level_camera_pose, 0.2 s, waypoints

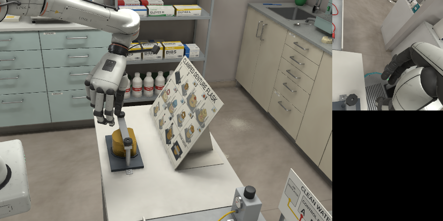R -138 597 932, -1 100 0, -35 -1 -94, 41, tips 21 35 176, 33 98 178, 9 98 178, -14 57 94, -31 55 84. Base. Camera 824, 3 52 85, 100 -6 0
R465649483499600500465499406041t500500500i500500500m500500500r500500500l500500500 B500500500

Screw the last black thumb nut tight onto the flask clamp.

done
